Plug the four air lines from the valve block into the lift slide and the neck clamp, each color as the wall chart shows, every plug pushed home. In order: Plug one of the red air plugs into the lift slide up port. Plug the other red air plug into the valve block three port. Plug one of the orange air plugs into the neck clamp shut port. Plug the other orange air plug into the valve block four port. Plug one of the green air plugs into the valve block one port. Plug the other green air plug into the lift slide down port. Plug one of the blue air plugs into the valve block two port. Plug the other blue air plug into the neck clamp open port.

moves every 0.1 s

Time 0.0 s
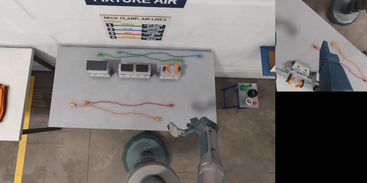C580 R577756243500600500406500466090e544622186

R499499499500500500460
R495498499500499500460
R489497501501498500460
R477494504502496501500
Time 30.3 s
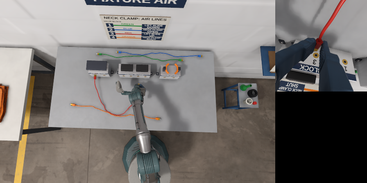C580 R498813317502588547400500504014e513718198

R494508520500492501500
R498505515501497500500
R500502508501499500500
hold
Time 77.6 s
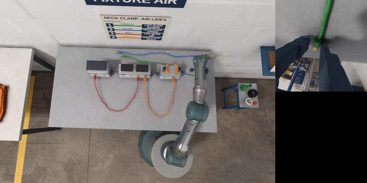C580 R632826334543587475544504590028e585740261

hold
R499498499500500500500
hold
hold
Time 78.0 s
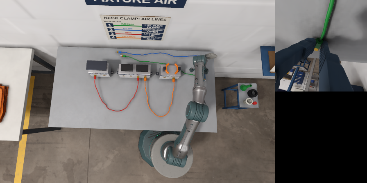C580 R632826334544587475544504590014e584740261

hold
R500495498
R500489499
R499477499
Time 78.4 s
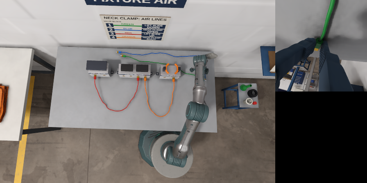C580 R632824334544587475544504590014e584739261

R499464500500498499500
R500453501499495498500
R500448502498491497500
R501446504498487495500
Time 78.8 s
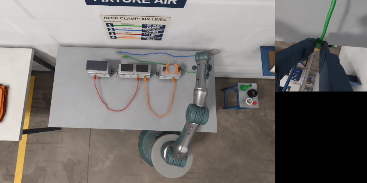C580 R632806335547585478537504593014e582735257

R501446506499485493500
R500449507499484493500
R500452507499483493500
R501455507500483493500
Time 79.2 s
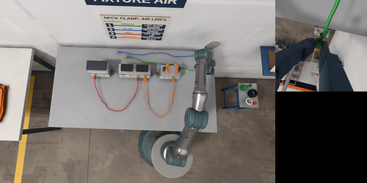C580 R632785338559580489514503599014e578729251

R500456507500483493500
R500456507501483493500
R500456507501483493500
R500456507502483493500
